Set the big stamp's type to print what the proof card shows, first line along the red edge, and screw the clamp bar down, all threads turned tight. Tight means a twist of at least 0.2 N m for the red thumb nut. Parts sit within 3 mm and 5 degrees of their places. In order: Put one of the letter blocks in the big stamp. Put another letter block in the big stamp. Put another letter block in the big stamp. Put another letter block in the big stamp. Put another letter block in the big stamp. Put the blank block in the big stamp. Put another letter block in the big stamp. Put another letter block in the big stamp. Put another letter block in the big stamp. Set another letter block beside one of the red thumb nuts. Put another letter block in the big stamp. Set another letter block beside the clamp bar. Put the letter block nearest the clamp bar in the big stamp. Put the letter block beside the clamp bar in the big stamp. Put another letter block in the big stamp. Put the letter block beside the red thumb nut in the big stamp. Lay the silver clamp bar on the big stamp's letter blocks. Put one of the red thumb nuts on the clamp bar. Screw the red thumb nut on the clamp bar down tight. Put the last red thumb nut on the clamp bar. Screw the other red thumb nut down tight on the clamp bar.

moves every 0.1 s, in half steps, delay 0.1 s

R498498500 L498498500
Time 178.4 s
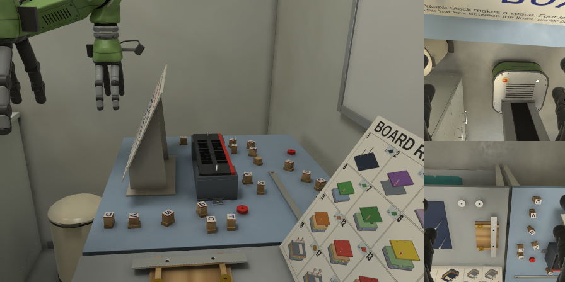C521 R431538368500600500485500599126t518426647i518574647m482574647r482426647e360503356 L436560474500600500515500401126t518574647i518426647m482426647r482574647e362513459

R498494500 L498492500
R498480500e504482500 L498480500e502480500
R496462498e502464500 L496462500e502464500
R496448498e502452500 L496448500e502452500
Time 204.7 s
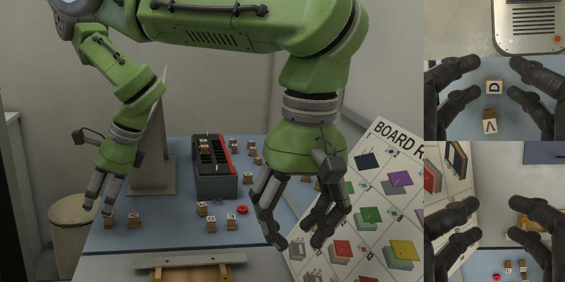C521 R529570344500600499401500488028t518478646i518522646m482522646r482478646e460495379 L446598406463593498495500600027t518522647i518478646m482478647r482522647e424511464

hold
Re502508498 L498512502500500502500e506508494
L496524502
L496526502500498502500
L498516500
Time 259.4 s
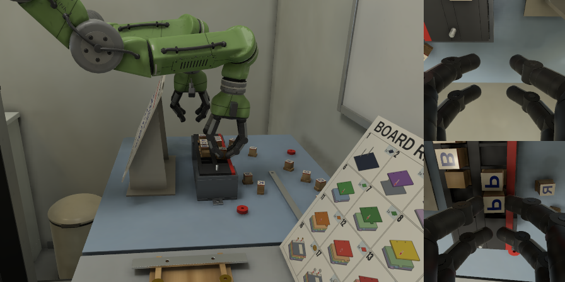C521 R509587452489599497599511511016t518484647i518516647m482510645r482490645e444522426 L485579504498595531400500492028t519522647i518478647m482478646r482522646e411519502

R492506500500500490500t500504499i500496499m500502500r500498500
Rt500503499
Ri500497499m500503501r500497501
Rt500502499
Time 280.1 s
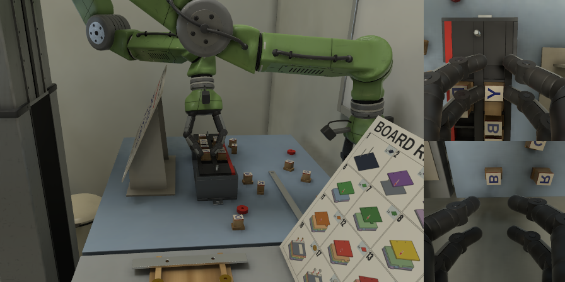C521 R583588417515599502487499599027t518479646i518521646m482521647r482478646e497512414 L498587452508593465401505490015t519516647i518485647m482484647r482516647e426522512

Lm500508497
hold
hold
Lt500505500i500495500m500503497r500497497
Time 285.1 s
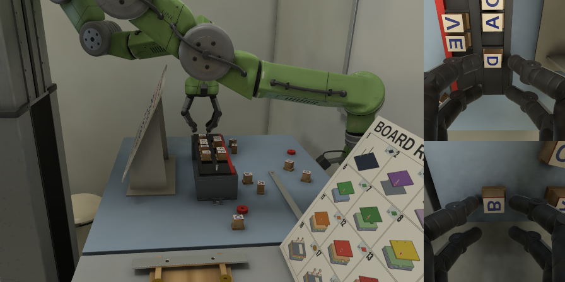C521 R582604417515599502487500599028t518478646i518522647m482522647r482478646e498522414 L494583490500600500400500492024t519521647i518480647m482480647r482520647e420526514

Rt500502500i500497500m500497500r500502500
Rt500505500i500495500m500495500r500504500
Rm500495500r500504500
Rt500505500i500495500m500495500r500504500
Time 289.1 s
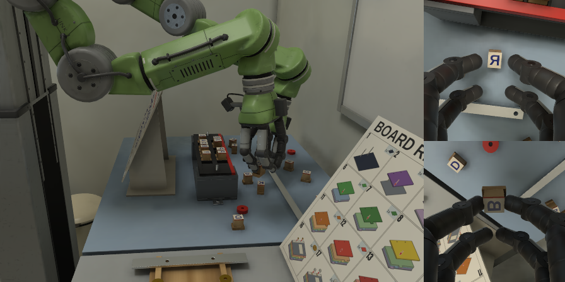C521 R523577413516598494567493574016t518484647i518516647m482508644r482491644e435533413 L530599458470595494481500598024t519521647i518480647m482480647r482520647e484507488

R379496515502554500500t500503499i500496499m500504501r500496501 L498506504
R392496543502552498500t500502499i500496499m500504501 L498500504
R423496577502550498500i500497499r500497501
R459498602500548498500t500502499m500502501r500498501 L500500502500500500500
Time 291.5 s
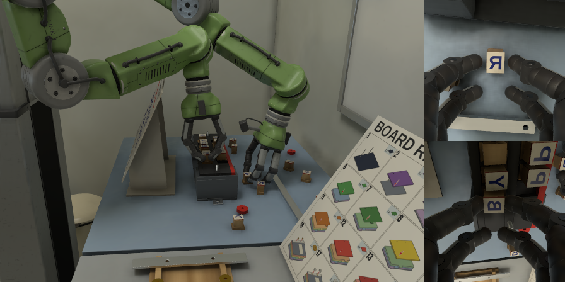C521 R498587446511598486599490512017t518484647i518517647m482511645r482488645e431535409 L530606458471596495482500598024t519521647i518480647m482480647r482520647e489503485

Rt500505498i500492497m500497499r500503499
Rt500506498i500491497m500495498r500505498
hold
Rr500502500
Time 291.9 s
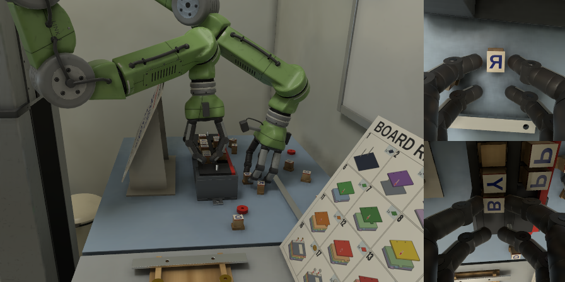C521 R499588446508599486599494512016t518484646i518516646m482510645r482490645e432535410 L531606458471596495482500598024t519521647i518480647m482480647r482520647e489503485

Ri500493498m500500501r500500501
Rt500504499i500495499m500501501 Lt500497500i500503500m500503500r500497500
Rt500501500i500498500m500501500r500500499 Lt500494500i500505500m500505500r500495500
Rt500499500i500500499r500500499 Li500505500m500505500r500495500
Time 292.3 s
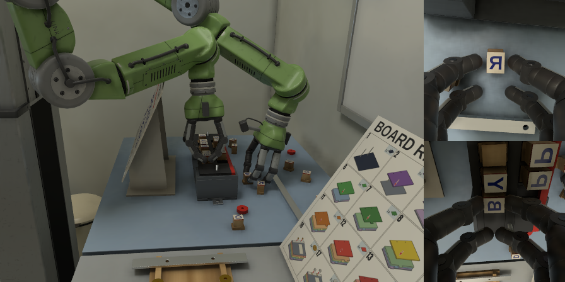C521 R499588446508599486599494512016t518484646i518517647m482508645r482491645e432535410 L530606458471596495482500598023t519520647i518480647m482480647r482520647e489503485

Rt500499499i500501499m500501499r500499499 Lt500497499i500505499m500504499r500495499
Rt500498500i500502500m500502500r500497500 Lt500492497i500512496m500512496r500488496
Rt500497500i500503500m500503500r500496500 Lt500490496i500514495m500513495r500486495
Rt500495500i500504500m500508501r500493501 Li500512495m500509496r500491496
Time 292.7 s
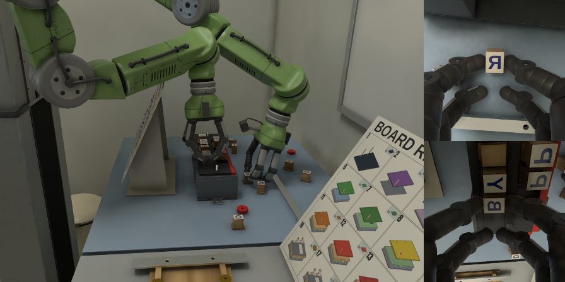C521 R499588446508599486599494512020t518482646i518518647m482510644r482490644e432535410 L530606458471596495482500598013t519515646i518486646m482490644r482509645e489503485

Rt500497500m500509502r500492502 Lt500493497i500510496m500503499r500497499
Rm500508502r500492502 Lt500495498i500507497m500500501r500501500
Rm500506502 Lt500496499i500505498m500498501r500502501
Rr500496501 Lt500497499i500504499m500497501r500503501
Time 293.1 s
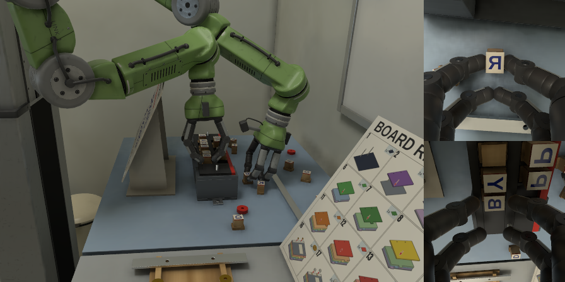C521 R499588446508599486599494512027t518478646i518522647m482519646r482481646e432535410 L530606458471596495482500598013t519514646i518486646m482492644r482507644e489503485

Li500504499m500497501r500503501
L498494502500502500500t500497499i500503499m500497501r500503501
R498490502m500501500 L498482502500514500500t500498499e490510500
R498478498 L498470500500532500500e482516497
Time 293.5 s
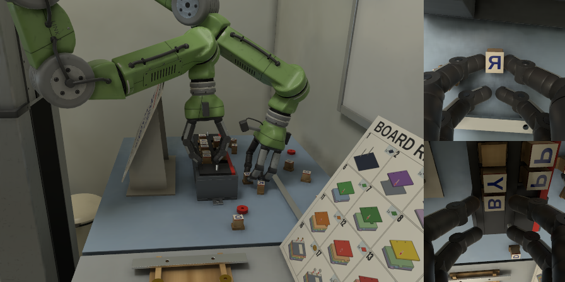C521 R499588446508599486599494512028t518478647i518522647m482521647r482478646e432535410 L531606458471596495483500599014t519515647i518485647m482489645r482510645e489503486

R497460488500492500500 L496466500500560500500t500497499i500504499e487508485
R493452470500480502500 L496470500500584500500t500496499i500505499m500501500r500499500e493498476
R491466434500458502500 L496474500500598500500t500495498i500507498m500502499r500498499e487500473
R490490401502436502500e467492487 L498476500500602500500e477506479
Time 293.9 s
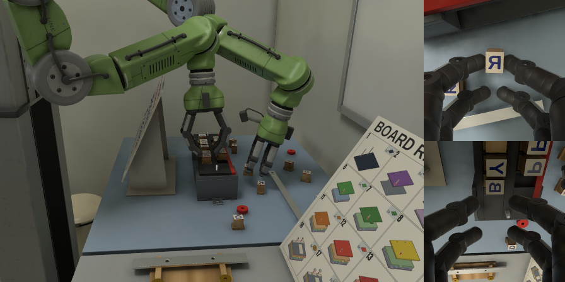C521 R499580442509599487597494522028t518478647i518522647m482522647r482478646e428533408 L531600458472596509530500595013t519515646i518485647m482489645r482510645e485505482

R493504388502422502500 L500476504502602500500t500496499i500506498m500501500r500499500e467516487
R505510390502414502500e454498506 L500480508502602500500t500497499i500505498m500499500r500501500e458528496
R534512415502410502500 L504488510500596500500e456534504
R568514445500406504500 L503502514500586500500i500504499m500499501r500501501
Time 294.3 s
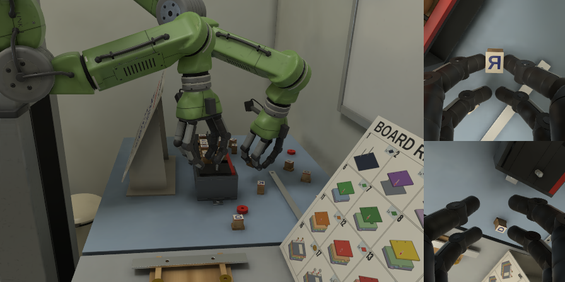C521 R498580422511599494576495565028t518478647i518522647m482522647r482478646e417532409 L531596459483596524582500558013t519515647i518485647m482490645r482509645e480508480

R591512478498404504500 L506514510500564500500t500497499m500499501r500501501
R600510504498404504500 L502522506500540500500i500505498
R601508519498402504500 L500514500500518498500i500505498
R597506522498402504500 Lt500498499i500504498m500499500r500501500
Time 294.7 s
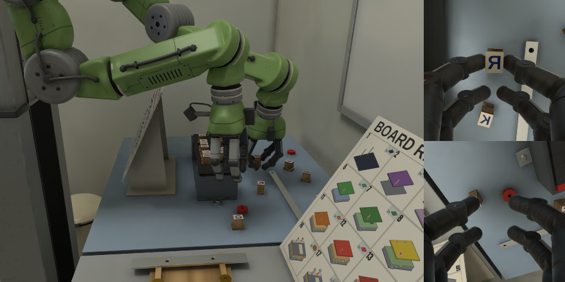C521 R518583416508600503510496599028t518478647i518522647m482522647r482478646e440534414 L533599461496596529599500512013t519515647i518485647m482489646r482511645e473515482

R595504522496404502500 Li500503499
R595504524496404502500 L494498502500500500500i500502499
R597506526496404502500 Lt500496499i500504499m500501500r500499500
R599506526496404502500 Lt500495499i500507498m500503499r500497499
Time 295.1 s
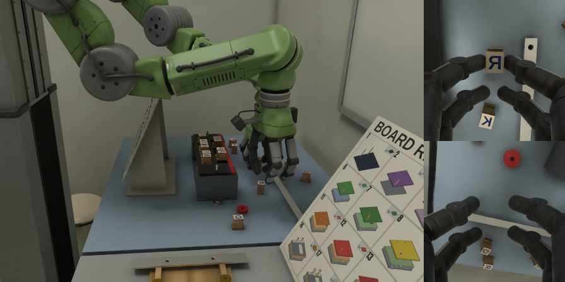C521 R538585421502600505444497583028t518478647i518522647m482522647r482478646e463530415 L533599460497596529599500511014t519515646i518485646m482488646r482511645e472515482

R603506527496406500500 Li500508498m500504499r500496499
R605506527496410498500 Li500507498m500502499r500498499
R607508527496418496500 Lt500497499i500505498m500499500r500501500
R603506527496426496500 Li500504499m500498501r500502501
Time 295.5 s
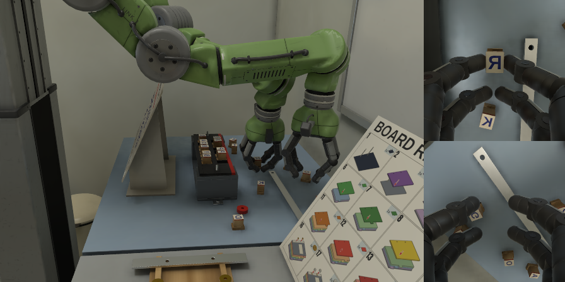C521 R560587426498600502405498531028t518478647i518522647m482522647r482478646e487519418 L533599460497596529599500511013t519515647i518485647m482491645r482508644e472515482

R585504522498442496500 Lt500498499i500503499m500497501r500503501
R561502517498460496500 L498498502m500497501r500503501
R530500509498480496500 Li500502499
R508498504 Lt500498499
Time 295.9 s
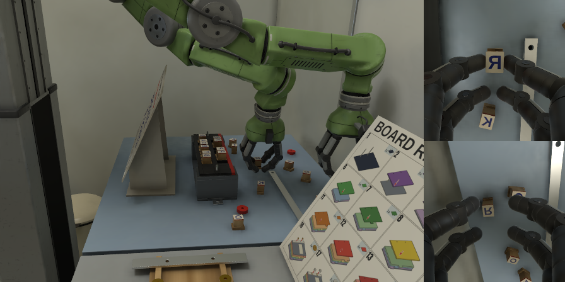C521 R577588429498600500400498494028t518478647i518522647m482522647r482478646e503505421 L533599460497596529599500511014t519515647i518485647m482488646r482511646e472515482

Lm500499500
L496498502i500503499
Li500505499m500501500r500499500
Lt500497499i500506498m500503499r500498499
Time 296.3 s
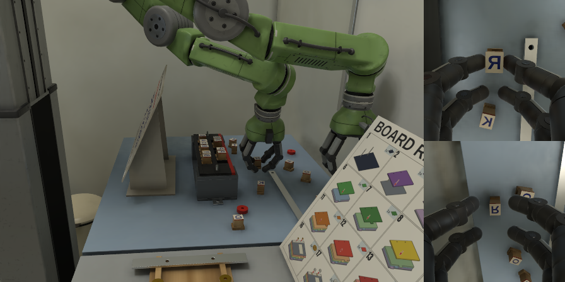C521 R577588429499600499400499493028t518478647i518522647m482522647r482478646e503505421 L533599460497596529599500511014t519515647i518484647m482487646r482512646e472515482

Lt500496499i500506498r500497499
R496496504 L498498504
Lt500497499i500505498r500499500
Li500504498m500499500r500501500
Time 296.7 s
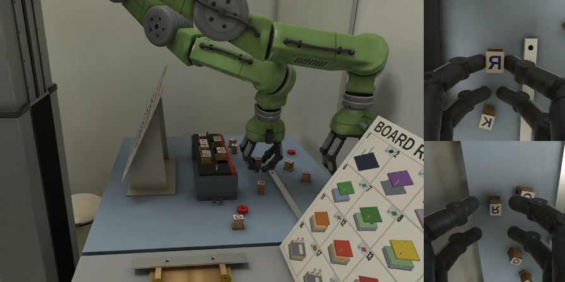C521 R577588430500600499400500493028t518478647i518522647m482522647r482478646e503506421 L533599461497596529599500511013t519515647i518485647m482490645r482510645e472515482

Lt500498499i500503499m500498501r500502501
Li500502499r500503501
L498504502r500502501
L498512502i500503499r500501500
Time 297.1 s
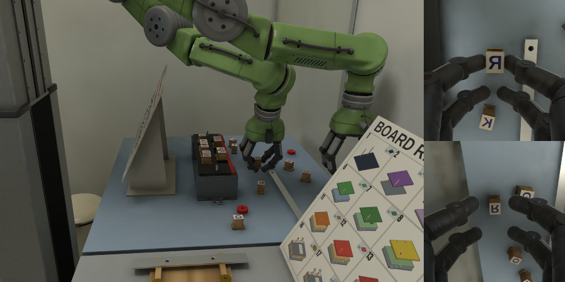C521 R577588430500600499400500493028t518478647i518522647m482522647r482478646e503506421 L533599461497596529599500511014t519515647i518485646m482488646r482511646e472515482

L498520502498500500500t500497499i500505499m500501500r500499500
L498526500r500498499
L498524500t500496499m500502499
L496520502t500497499m500501499
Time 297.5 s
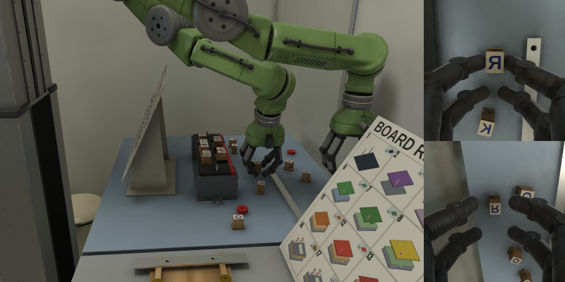C521 R577588430500600499400500493028t518478647i518522647m482522647r482478646e503506421 L533604461497596528599500511014t519515647i518485647m482489646r482511645e474514481

L496512502i500504499m500499500r500500501
Lt500498500i500503499r500501501
L498498502500502500500m500498501r500502501
Lm500498501
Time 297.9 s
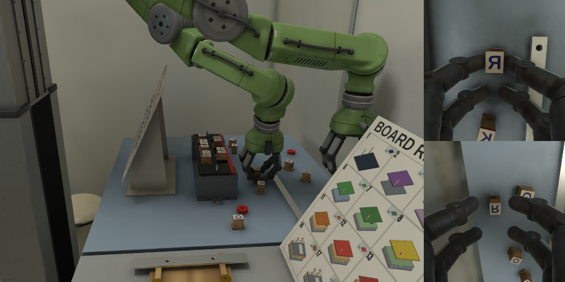C521 R577588430500600499400500493028t518478647i518522647m482522647r482478646e503506421 L533606461497596528599500511014t519515647i518485647m482489645r482511646e475513480

Lt500498499i500502499
Lt500499500i500501500
Lt500501500i500501500m500501500r500499500
Li500499500m500500499r500501500
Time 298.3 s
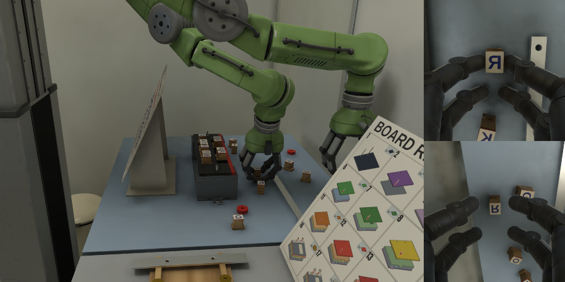C521 R577588430500600499400500493028t518478647i518522647m482522647r482478646e503506421 L533606461497596529599500511015t519515647i518484647m482487646r482512646e475513480

Lt500502500i500498500m500499500
Lt500502500i500497500m500497500r500503500
Lt500503500i500496500m500496500r500505500
Lt500505499i500496499m500493500r500508500
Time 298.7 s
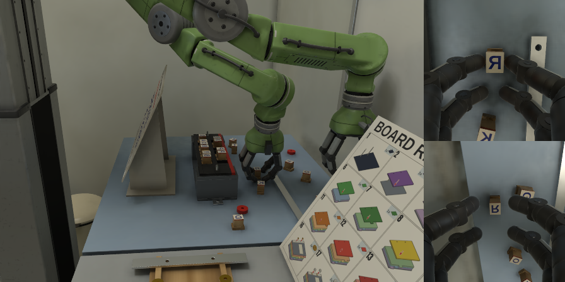C521 R577588430500600499400500493028t518478647i518522647m482522647r482478646e503506421 L533606461497596529599500511021t519518647i518482647m482485646r482514646e475513480

Lt500503499
Li500498500m500496501
Lm500498501
hold
hold
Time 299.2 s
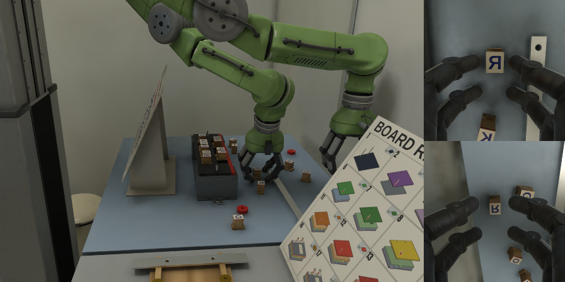C521 R577588430500600499400500493028t518478647i518522647m482522647r482478646e503506421 L533606461497596529599500511027t519521646i518478647m482479647r482521646e475513480

L496492502
L496484502
L498470506
L502452510498500500500
L515442533492498500500
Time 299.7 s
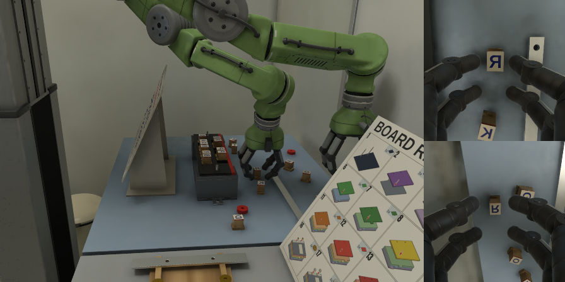C521 R577588430500600499400500493028t518478647i518522647m482522647r482478646e503506421 L533602461497596528599500510027t519521646i518478647m482479647r482521646e472515483

L535444566486498499500
R496498502 L550452594480500499500
L555458605476500499500
L554462602476500497500
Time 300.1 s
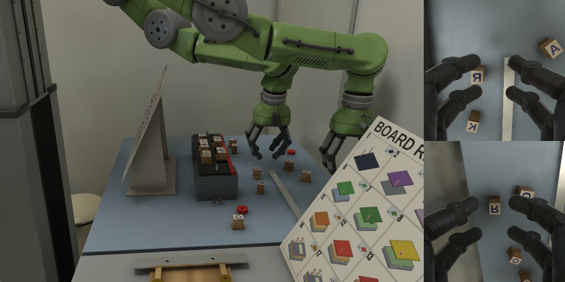C521 R577588430500600500400500493028t518478647i518522647m482522647r482478646e503506421 L540592472498598519599500511027t519521646i518478647m482479647r482521646e471518491

L554464598478500497500
L546468584482500497500
L535474564488500497500
L520484541494500498500
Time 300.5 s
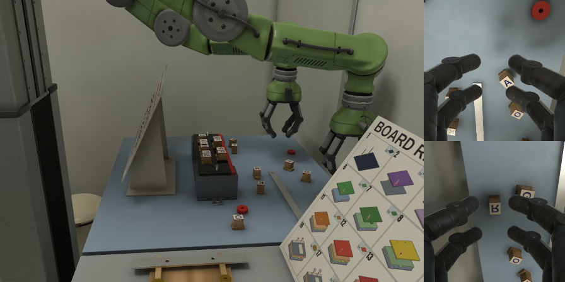C521 R577589430500600499400500493028t518478647i518522647m482522647r482478646e502506421 L552584493499600502599500511027t519521646i518478647m482479647r482521646e476516504

L507492518
hold
L496498500500500500500
L496498500
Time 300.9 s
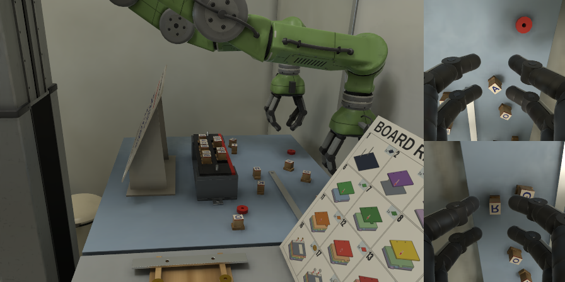C521 R577589430500600499400500493028t518478647i518522647m482522647r482478646e502506421 L554583496500600500599500511027t519521646i518478647m482479647r482521646e477515506

hold
R496500500
R496506500e508502500 L498496500e506504498
R496516500e508510500 Le506512498
R496526500e510516502 Le506516498
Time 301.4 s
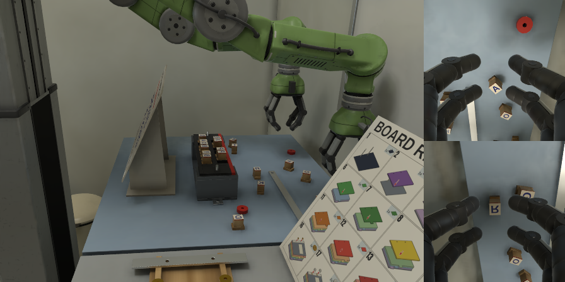C521 R577590430500600499400500493028t518478647i518522647m482522647r482478646e503507421 L554583496500600500599500511027t519521646i518478647m482479647r482521646e477517506

R496530500e510516502 Le506516498
R498528500e510516502 Le506516498
R498524500e508520500 L498500500e506516498
R496522500e506522500 Le506516498
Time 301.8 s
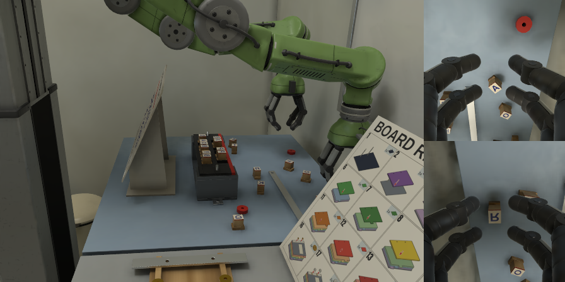C521 R577596430499600499400499493028t518478647i518522647m482522647r482478646e503510421 L554583496500600500599500511027t519521646i518478647m482479647r482521646e477520506

R494518500e504522500 Le506516498
R496510500e502520500 Le506514500
Re502512500 Le506508500
R496496500
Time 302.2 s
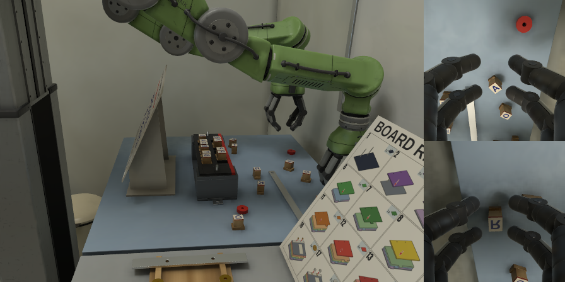C521 R577600430500600499400499493028t518478647i518522647m482522647r482478646e503517421 L554583496500600500599500511027t519521646i518478647m482479647r482521646e477524506

hold
hold
R496500500m500499500
R496510500502500500500t500502499i500497499m500497499r500502499
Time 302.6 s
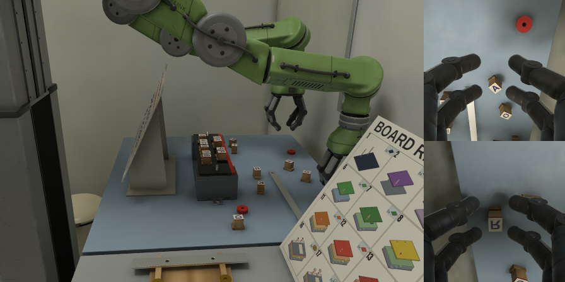C521 R577600430500600499400500493028t518478647i518522647m482522647r482478646e502517421 L554583496500600500599500511027t519521646i518478647m482479647r482521646e477524506

R494522500t500506499i500492498m500492498r500508498
R494522498t500501500i500499500m500498500r500501500
R494516500t500503499i500495499m500495499r500505499
R496506500t500497501i500503501m500504501r500497501
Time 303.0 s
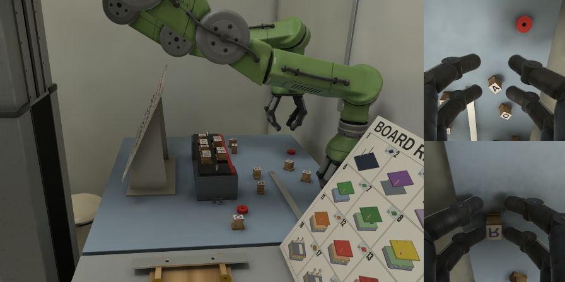C521 R577604430499600500400499493020t518482646i518518646m482517646r482482645e504515421 L554583496500600500599500511027t519521646i518478647m482479647r482521646e477524506

Rt500498501
Rm500504501
hold
hold
hold
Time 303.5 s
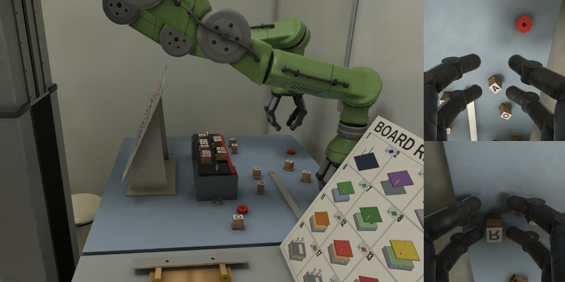C521 R577605430499600500400499493024t518480647i518520646m482520647r482480646e504515421 L554583496500600500599500511027t519521646i518478647m482479647r482521646e477524506

hold
R496496498
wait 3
Rt500505500i500496500m500495500r500504500
hold
Ri500496500
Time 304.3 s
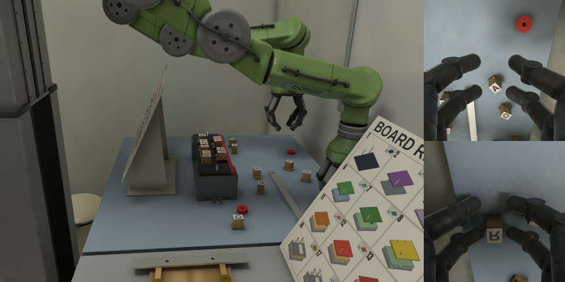C521 R577605429499600500400499493020t518482647i518518646m482518647r482482646e504515421 L554583496500600500599500511027t519521646i518478647m482479647r482521646e477524506

Rt500502499i500497499m500497499
Rt500507497i500491497m500491496r500509497
Rt500511496i500486495m500485494r500515495
Ri500487495m500485494r500515494
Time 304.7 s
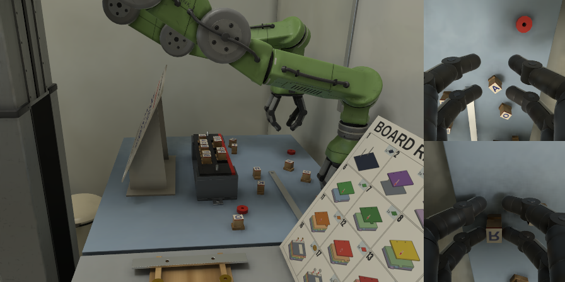C521 R577605429499600500400499493007t518489645i518511645m482514645r482485646e504515421 L554583496500600500599500511027t519521646i518478647m482479647r482521646e477524506

Rt500494502i500506503m500501501r500500501
Rt500492503
Rm500501501r500500501
Rm500500501
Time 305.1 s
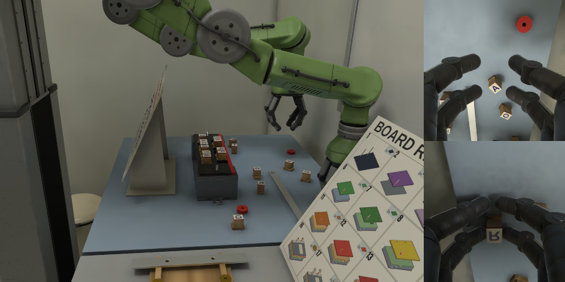C521 R577605429499600500400500493010t518486646i518513646m482515646r482484647e504515421 L554583496500600500599500511027t519521646i518478647m482479647r482521646e477524506

R494496500 L496500502
R496488500r500502500e502490500 Le504492500
R496478500e504476500 L498500500e504482500
R496466502m500498499e504462500 L498500500e504474500
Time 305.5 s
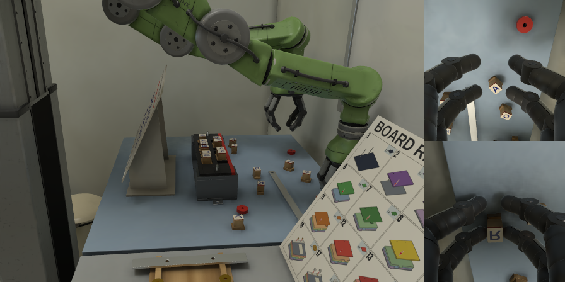C521 R577603429499600500400500493013t518485646i518515647m482516648r482485647e504514421 L554583496500600500599500511027t519521646i518478647m482479647r482521646e477523506

R494464502e504458500 Le504472500
R496464500r500502499e504458500 Le504470500
R496466500m500498499e504462500 L496498502e504472500
R496472500e504468500 Le504478500
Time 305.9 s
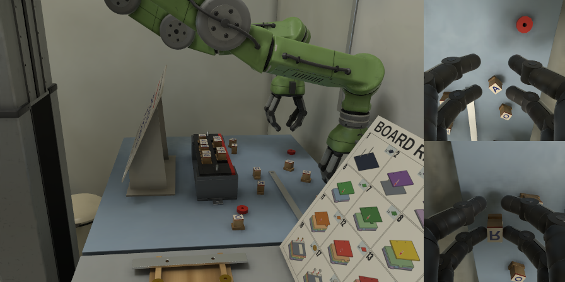C521 R577596429500600500400500493013t518485646i518515647m482516647r482485647e504507421 L554583496499600500599501511027t519521646i518478647m482479647r482521646e477517506

R494482500e504478500 L498496500e504486500
Rm500497499r500502499e504488500
hold
hold
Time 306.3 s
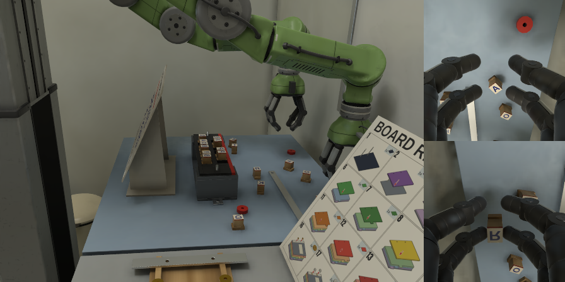C521 R576594429499600500400499493013t518485646i518515647m482516647r482485647e504505421 L554583496500600500599500511027t519521646i518478647m482479647r482521646e477515506

hold
Rm500497499r500502499
L494500498500498500500t500501500m500499500r500501500
L483504483504482500500
L469510467510462502500
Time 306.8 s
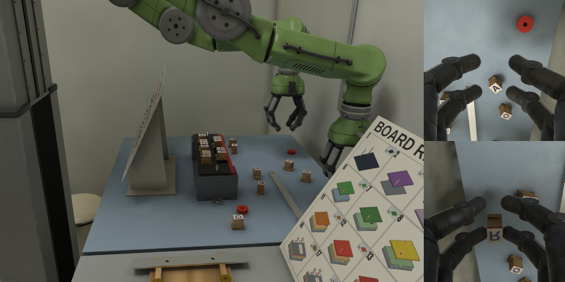C521 R577594429499600500400499493013t518485646i518515647m482515647r482485647e504505421 L553583496500600500599500513027t519522646i518478647m482479647r482521646e477516506

R496496500m500496499 L458516450516438505500
R496494500r500503499 L453518440518420507500
R490480506 L451520438518410511500
R479470513 L453520440517406517500
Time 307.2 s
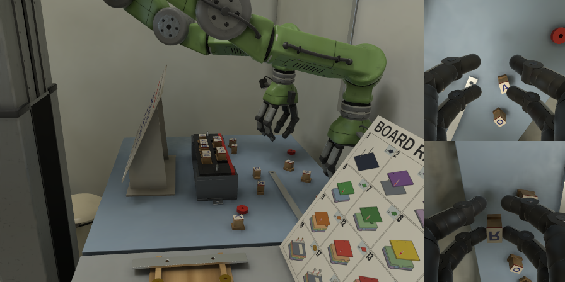C521 R576592430500600500400500493013t518485646i518515647m482515647r482485647e503506421 L544588484491599511578500563028t519522646i518478647m482478647r482522646e475515498

R457478532500498500500 L455518442513404519500
R438498549500494500500 L454518444511404521500
R429514557500494500500 L450522446507408522500
R438520551500494500500 L452524448503418520500
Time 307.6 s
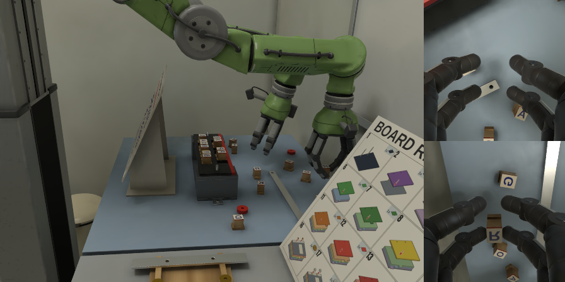C521 R568591437500600500400500490013t518485646i518515647m482515647r482485647e494514423 L535592473473596508528500596028t519522646i518478647m482478647r482522646e481509493

R459528532r500504499 L464530462501438514500
R479530515 L477530477500460508500
R494518504 L490518490498482504500
R498506502
